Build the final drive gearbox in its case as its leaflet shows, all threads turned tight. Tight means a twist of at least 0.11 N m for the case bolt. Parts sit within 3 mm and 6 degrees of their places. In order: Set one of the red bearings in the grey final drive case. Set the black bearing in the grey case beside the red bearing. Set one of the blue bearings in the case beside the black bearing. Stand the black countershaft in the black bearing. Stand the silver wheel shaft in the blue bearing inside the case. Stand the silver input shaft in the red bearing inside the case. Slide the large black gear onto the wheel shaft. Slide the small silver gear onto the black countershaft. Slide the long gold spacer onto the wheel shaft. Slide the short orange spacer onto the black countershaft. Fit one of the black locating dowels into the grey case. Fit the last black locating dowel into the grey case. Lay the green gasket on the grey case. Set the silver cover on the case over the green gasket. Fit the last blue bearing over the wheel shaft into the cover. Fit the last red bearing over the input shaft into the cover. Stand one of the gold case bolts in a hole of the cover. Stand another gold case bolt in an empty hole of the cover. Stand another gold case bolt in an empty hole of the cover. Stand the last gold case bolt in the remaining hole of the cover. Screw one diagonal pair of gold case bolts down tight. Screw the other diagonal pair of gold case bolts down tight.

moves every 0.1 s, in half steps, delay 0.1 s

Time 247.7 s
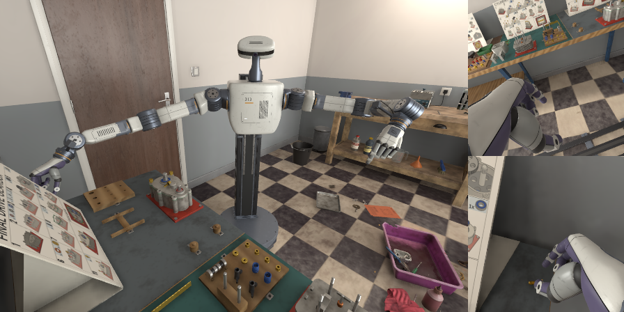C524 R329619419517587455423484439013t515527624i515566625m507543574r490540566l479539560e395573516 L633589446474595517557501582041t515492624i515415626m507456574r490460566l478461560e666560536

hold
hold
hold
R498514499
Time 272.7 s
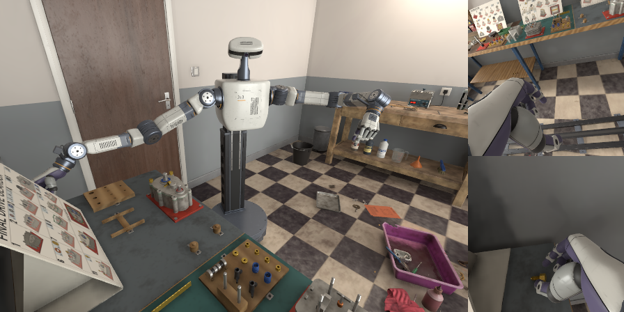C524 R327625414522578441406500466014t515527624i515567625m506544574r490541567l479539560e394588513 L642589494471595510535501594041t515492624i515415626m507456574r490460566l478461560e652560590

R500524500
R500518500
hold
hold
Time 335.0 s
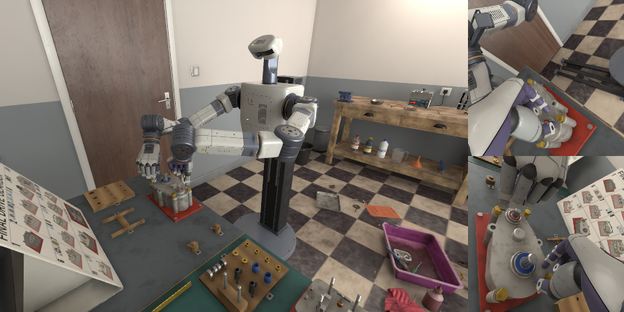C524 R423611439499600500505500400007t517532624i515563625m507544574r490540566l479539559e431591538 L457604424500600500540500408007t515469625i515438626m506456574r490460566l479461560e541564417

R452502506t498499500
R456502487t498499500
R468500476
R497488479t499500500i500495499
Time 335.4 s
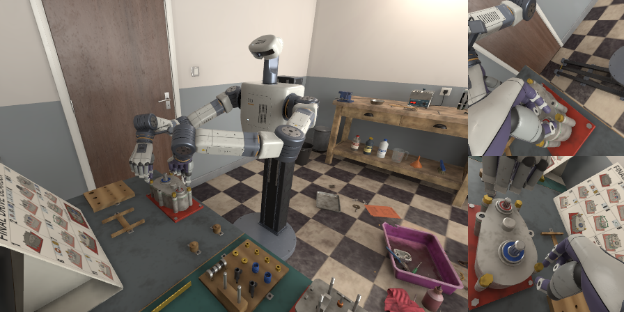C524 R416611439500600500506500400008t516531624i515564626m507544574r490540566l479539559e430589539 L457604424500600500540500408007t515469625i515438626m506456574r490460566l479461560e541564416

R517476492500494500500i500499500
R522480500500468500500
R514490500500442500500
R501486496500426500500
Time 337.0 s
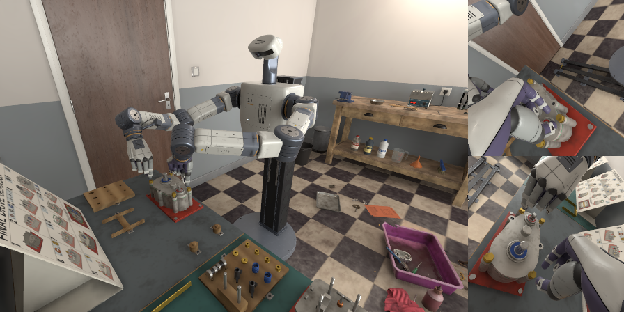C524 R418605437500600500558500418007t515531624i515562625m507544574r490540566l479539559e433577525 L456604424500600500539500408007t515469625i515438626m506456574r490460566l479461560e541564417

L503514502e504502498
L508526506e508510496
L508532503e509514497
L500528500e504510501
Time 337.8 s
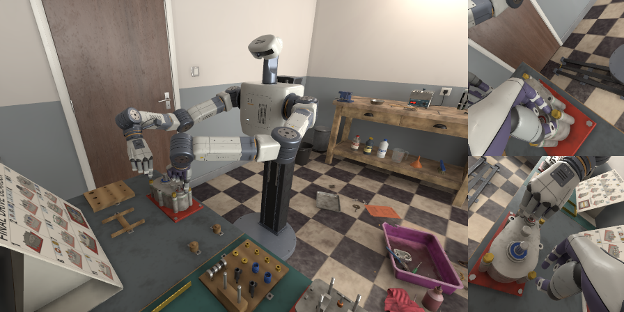C524 R418604437500600500558500418007t515531624i515562625m507544574r490540566l479539559e433577525 L455611423500600500540500408007t515469625i515438626m506456574r490460566l479461560e540566418

L532500493500500500500
L543500508i500501499
L538502526
L526502533i501507498
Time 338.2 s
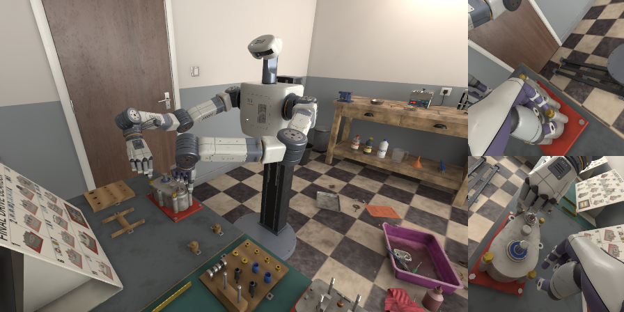C524 R417605436500600500558500418007t515531624i515562625m507544574r490540566l479539559e433577525 L460611423500600500539500408010t515469625i514432627m506456574r490460566l479461560e544567415

L496500531i501505499
L470500526i500501500
L454502510
L454500490
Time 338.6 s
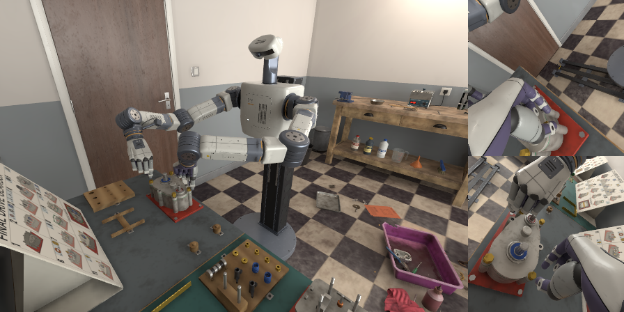C524 R418604436500600500558500418007t515531624i515562625m507544574r490540566l479539559e433577525 L459611429500600500539500408009t517471625i516438625m506456574r490460566l479461560e546568415

L463500472t494496499i500499500
L476500461t491494499
L501502467t492492498e498488499
L526502472t497498499
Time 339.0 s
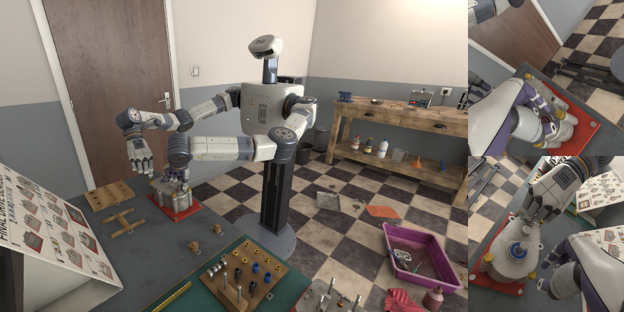C524 R417605437500600500558500418007t515531624i516562625m507544574r490540566l479539559e433576526 L453610423500600500539500408007t516468624i516437625m507456575r490460566l478461560e538566419

L545506487t498500500
L548508504
L532504524t501501501
L517502531t501501500i501509499
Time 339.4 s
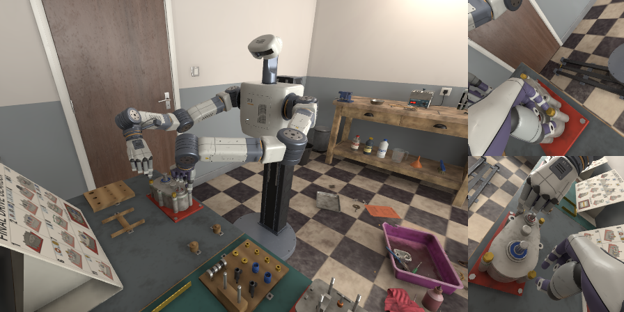C524 R417605436500600500558500418007t515531624i516562625m507544574r490540566l479539559e433577526 L461611423500600500539500408009t514468624i515433626m507456574r490460566l479461560e546567415

L495486518i501507499
L482476502i500502500
L475470490i500499500
L477470491
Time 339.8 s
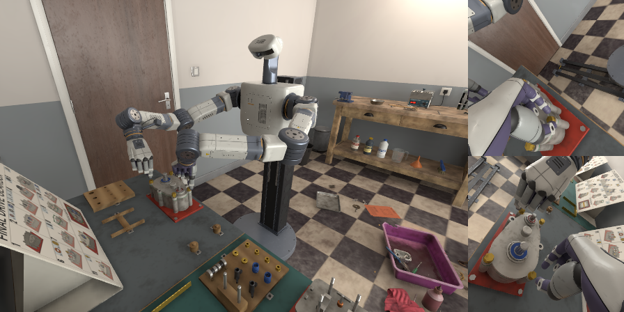C524 R418604436500600500558500418007t515531624i516562625m507544574r490540566l479539559e433576525 L459608425500600500539500408007t515469624i516439625m507456574r490460566l479461560e545566415

L487480494
hold
hold
hold
L500500500
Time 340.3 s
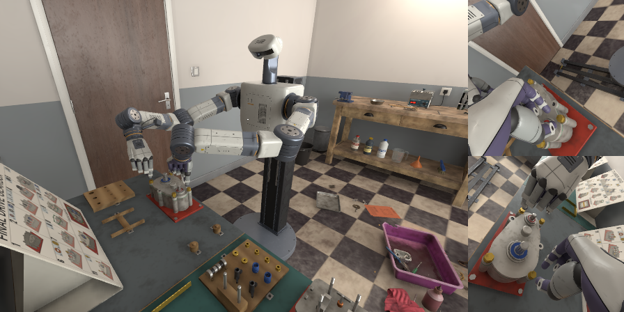C524 R418604437500600500558500418007t515531624i516562625m507544574r490540566l479539559e433576525 L456604424500600500539500408007t515469624i516438625m507456574r490460566l479461560e541564417

L502502501
L505514503
L508526503
L506530502
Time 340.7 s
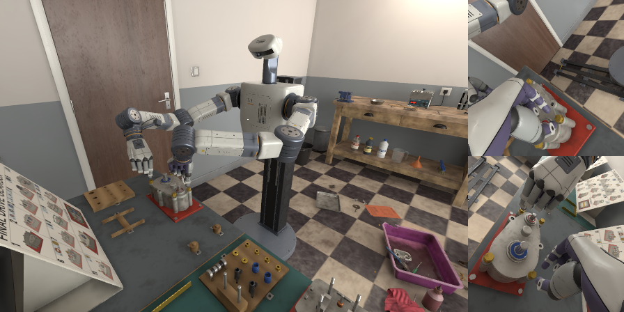C524 R418604437500600500558500418007t515531624i516562625m507544574r490540566l479539559e433576525 L457606425500600500539500408007t515469624i516438625m507456574r490460566l479461560e542565416

L500524500
L486514495
L478504490
L489500485e484490506
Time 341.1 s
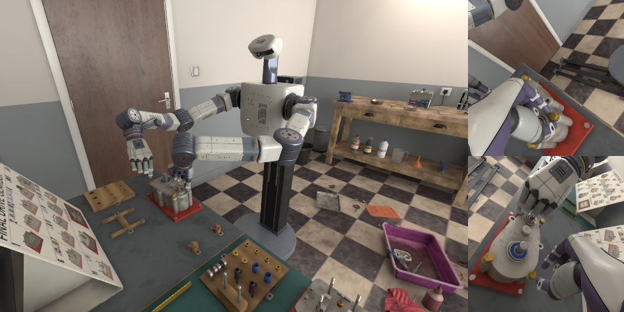C524 R418604436500600500558500418007t515531624i516562625m507544574r490540566l479539559e433576525 L456610424500600500539500408007t515469624i516438625m507456574r490460566l479461560e541567417

L510500482e506494495
L531500490e531500483
L542500509e547502477
L538502526e545504480
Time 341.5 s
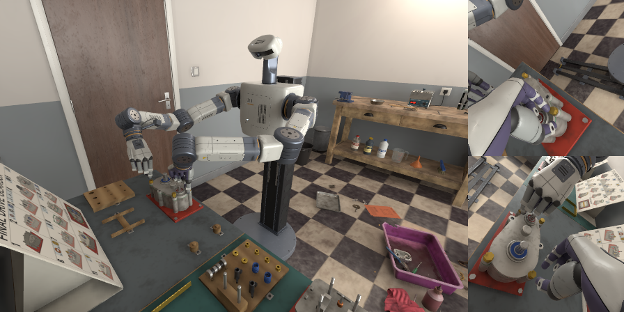C524 R417605437500600500558500418007t515531624i515562625m507544574r490540566l479539559e433577525 L458610422499600500539500408009t515469624i515434626m506456574r490460566l479461560e542566417

L525506531i501504499e527508489
L495504528
L472502520i500501500
L458500505
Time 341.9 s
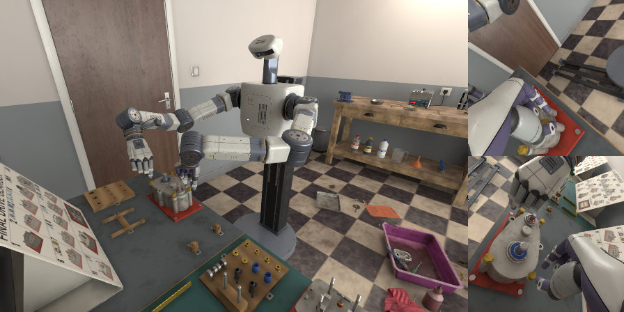C524 R418604436500600500558500418007t515531624i515562625m507544574r490540566l479539559e433577525 L460610428500600500539500408007t515469624i516438625m506456574r490460566l479461560e546567415

L456498489
L463500477t496496499
L475504469t492494499
L501504470
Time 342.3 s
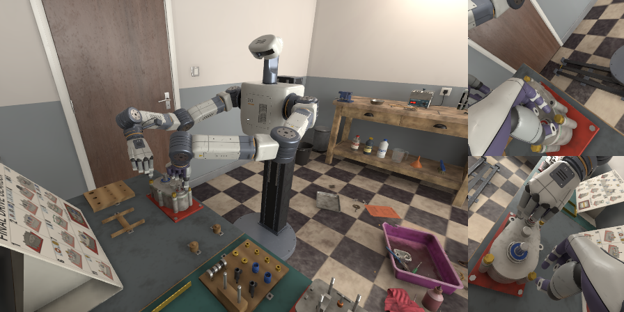C524 R418604436500600500558500418007t515531624i516562625m507544574r490540566l479539559e433577525 L454610425500600500539500408008t516470624i516438625m507456574r490460566l479461560e539566418

L525500478500500500500t497499500
L542502492t499501500i499500500
L548504508t501501500
L538502526e548504480
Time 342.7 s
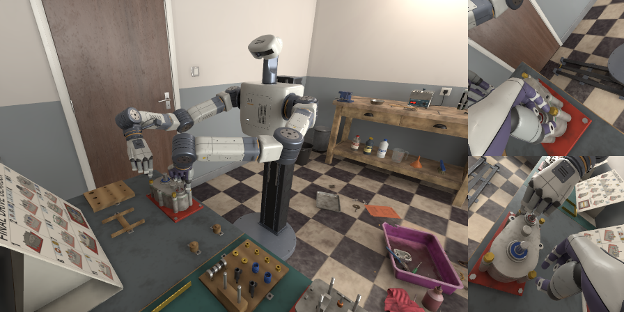C524 R418604437500600500558500418007t515531624i516562625m507544574r490540566l479539559e433577526 L458610422500600500539500408009t514468624i515433626m506456575r490460566l479461560e542567417

L525504531i501506499
L495500528
L474502521
L458500505
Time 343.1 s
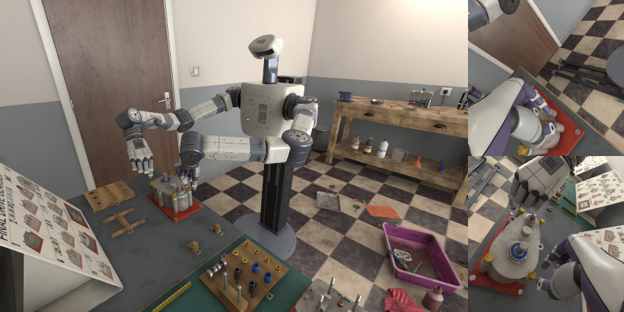C524 R418604436500600500558500418007t515531624i516562625m507544574r490540566l479539559e433577525 L461610428500600500540500408007t515468624i515438625m507456574r490460566l479461560e547567414

L457498488
L468500476t494498500
L484502474t492495499
L503494485t496496499
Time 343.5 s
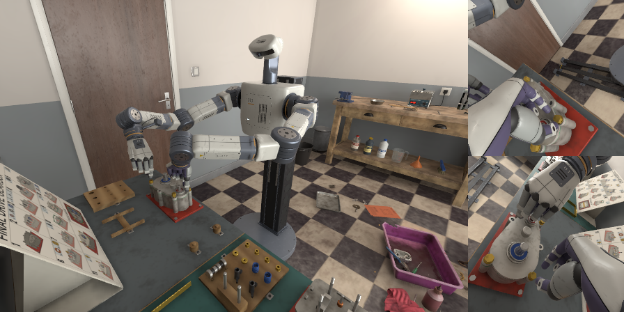C524 R418604436500600500558500418007t515531624i516562625m507544574r490540566l479539559e433576525 L454610425500600500540500408009t516470625i515438625m507456574r490460566l479461560e539566418

L518478498t500499500
L517468504
L508468503
L500480500
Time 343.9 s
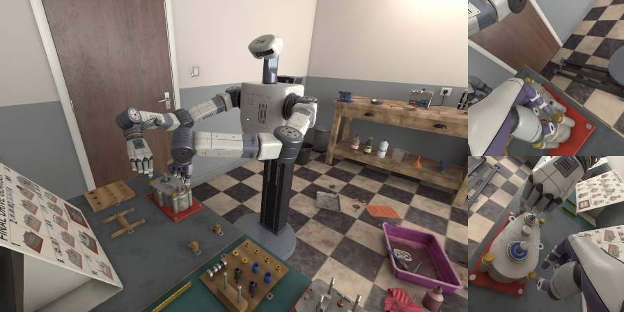C524 R418604437500600500558500418007t515531624i516562625m507544574r490540566l479539559e433577525 L457606424500600500539500408007t515469624i515438625m506456574r490460566l479461560e541565417

hold
hold
hold
L505514503e507502497
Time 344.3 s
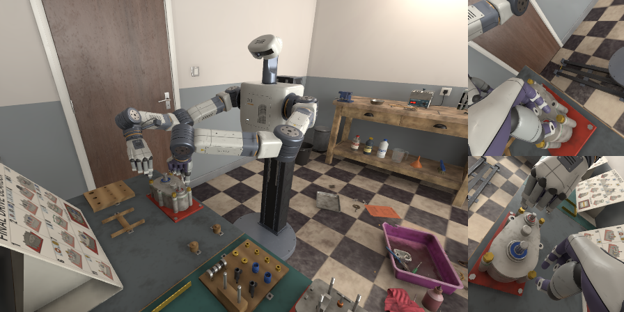C524 R418605436500600500558500418007t515531624i516562625m507544574r490540566l479539559e433577525 L457604424500600500540500408007t515469624i515438625m506456574r490460566l479461560e541564417

L507528505e512510496
L506534502e511516498
L501528498e502514501
L487516494e487502508
